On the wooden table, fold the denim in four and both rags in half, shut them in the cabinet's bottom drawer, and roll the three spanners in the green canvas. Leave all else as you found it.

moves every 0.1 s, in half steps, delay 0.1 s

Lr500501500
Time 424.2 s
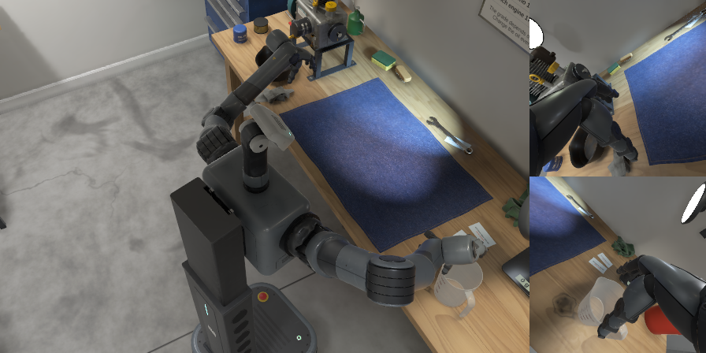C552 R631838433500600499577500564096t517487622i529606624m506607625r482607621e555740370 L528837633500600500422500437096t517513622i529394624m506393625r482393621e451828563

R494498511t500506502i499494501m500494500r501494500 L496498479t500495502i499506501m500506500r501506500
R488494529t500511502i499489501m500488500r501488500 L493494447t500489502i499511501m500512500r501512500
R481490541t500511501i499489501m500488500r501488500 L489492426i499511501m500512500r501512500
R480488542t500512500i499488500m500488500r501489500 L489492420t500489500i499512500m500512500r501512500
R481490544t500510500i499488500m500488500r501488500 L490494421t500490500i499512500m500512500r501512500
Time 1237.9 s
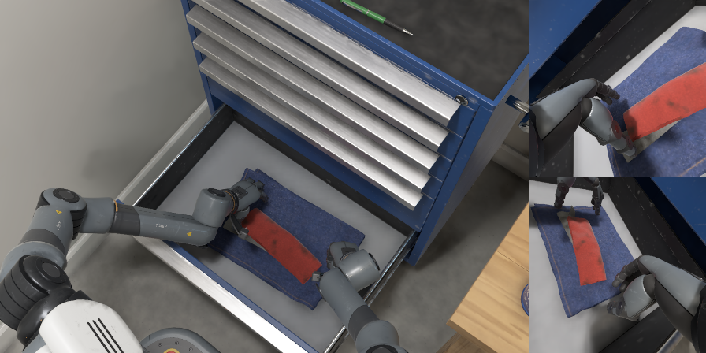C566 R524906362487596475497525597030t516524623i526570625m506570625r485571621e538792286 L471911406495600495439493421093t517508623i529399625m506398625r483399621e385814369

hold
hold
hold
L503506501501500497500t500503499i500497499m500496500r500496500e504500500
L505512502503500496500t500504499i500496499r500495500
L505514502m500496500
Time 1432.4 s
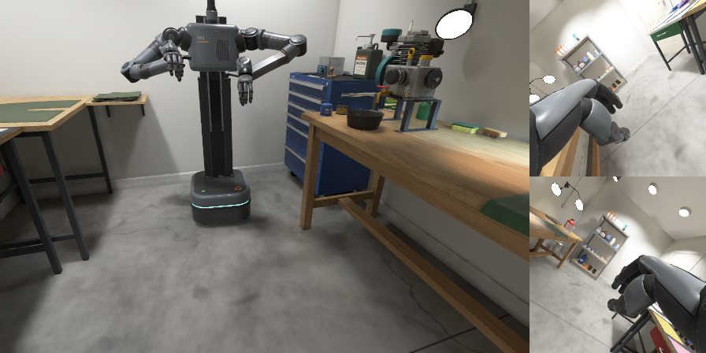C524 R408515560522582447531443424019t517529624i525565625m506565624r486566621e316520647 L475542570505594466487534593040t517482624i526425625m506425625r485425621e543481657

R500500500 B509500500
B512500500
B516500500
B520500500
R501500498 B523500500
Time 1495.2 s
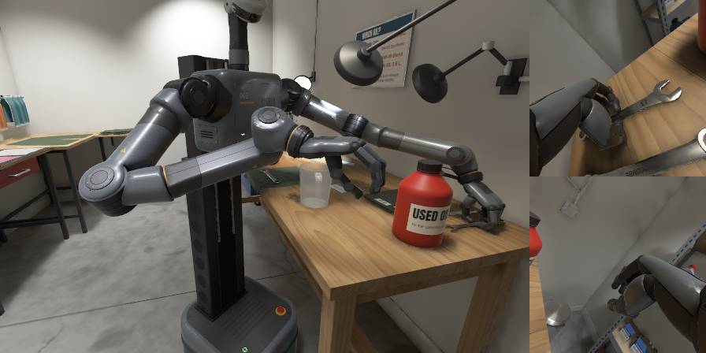C518 R549537363550582472572443460019t517529624i525565625m506565624r486566621e424542373 L665593425501600500467500594006t518471608i525442609m506456575r487460566e589527500

Lt501491496i500508495r500500497
Lt501489496i499509495m500500497
Lt501489496i499510495m500500497r500500497
L500502500m500500497r500500497
Lt501492498i499508497m500500497
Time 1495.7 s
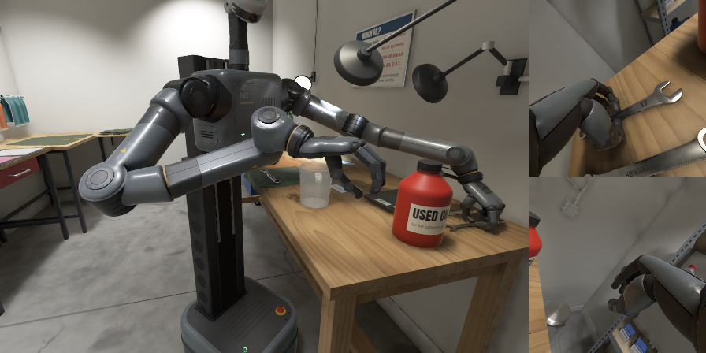C518 R549537363550582472572443460019t517529624i525565625m506565624r486566621e424542373 L665593425501600500467500594003t517469607i525443608m506456570r487460562e589527500

Lt501495499i499505498m500500497r500500497
Lt501497499i500503499m500500497r500499498
Lt501497499m500500499r500499500
hold
L500500500m500500502r500500502
L500496500m500500502
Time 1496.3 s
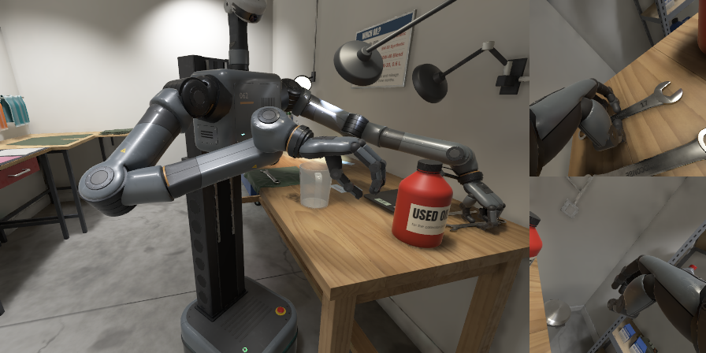C518 R549537363550582472572443460019t517529624i525565625m506565624r486566621e424542373 L665593425501600500467500594004t517470607i525442608m506456567r487459560e589527500

L500490500m500500502
L500482500r500500501
L498478499t501495499i499505498
L498478499
L500480500t502494498i500506498m500500499r500500499
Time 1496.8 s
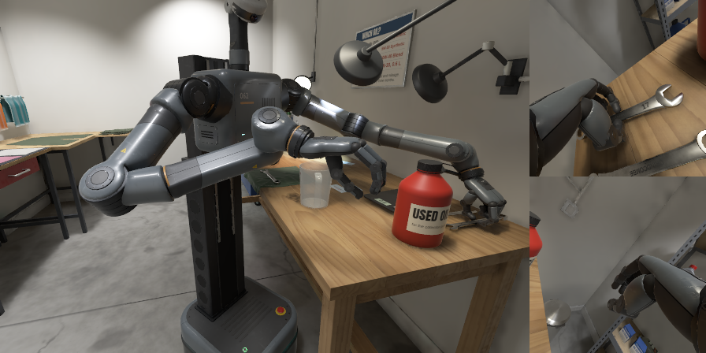C518 R549537363550582472572443460019t517529624i525565625m506565624r486566621e424542373 L664590425501600500467500594004t517470608i525443609m506456570r487459562e590526502

L502480501t502492497i500506497
L500480500
L498486499t502490496i499507497m500500498r500499499
hold
Lt502489495i499508496m500500498r500499498
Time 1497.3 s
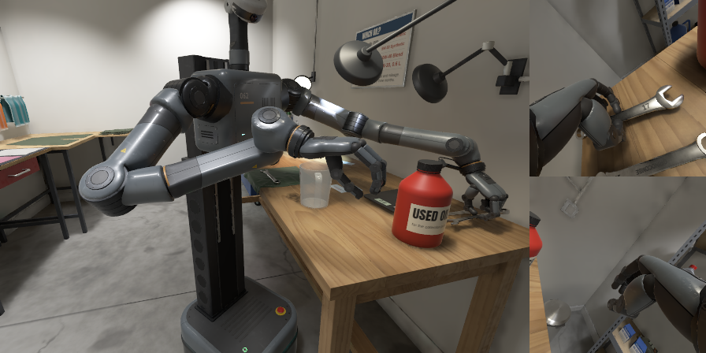C518 R549537363550582472572443460019t517529624i525565625m506565624r486566621e424542373 L665586425501600500467500594003t517469608i525444609m506456568r487459561e590525504

hold
L500498500t502488494i499509495m500500498r500500498
L500492500
L500488500t503487493i499510494m500499498r500500498
L500484500
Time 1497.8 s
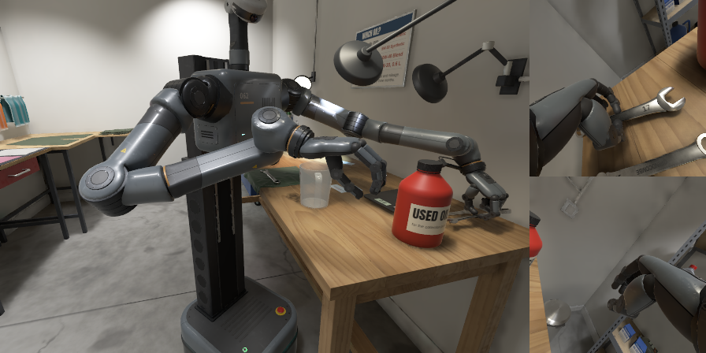C518 R549537363550582472572443460019t517529624i525565625m506565624r486566621e424542373 L665585425501600500467500594003t516469609i525445608m506456565r487458558e590525504

L500484500t504486493i499509496r500499499
L500484500
L500484500
L498484499
L498486499
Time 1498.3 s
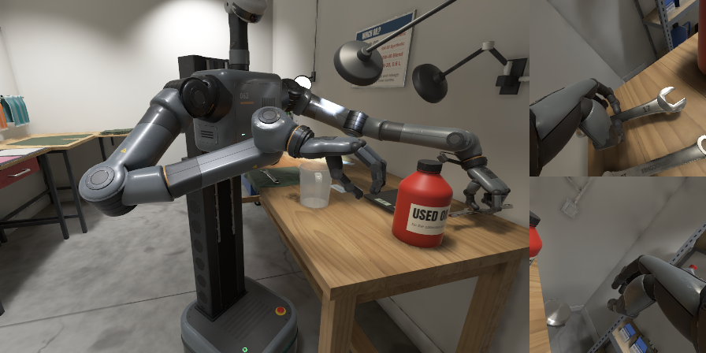C518 R549537363550582472572443460019t517529624i525565625m506565624r486566621e424542373 L665580424501600500467500594003t516470609i525446608m506455564r486457557e591523505

L499490502
hold
Lt504485491i499508496m500500499r500500499
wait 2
L492492512499498502500
L482484527
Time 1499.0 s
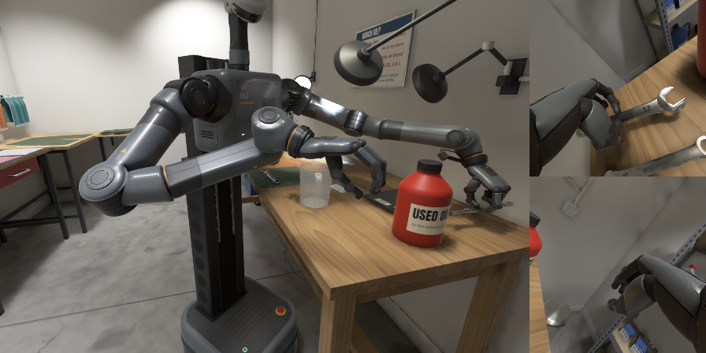C518 R549537363550582472572443460019t517529624i525565625m506565624r486566621e424542373 L665579425501600500467500594003t516469609i525446608m506455564r486457556e591523506

L477482533500496500500
L476482535500496500500
L477482533499496502500
L478482531499496502500
L480488539500494500500
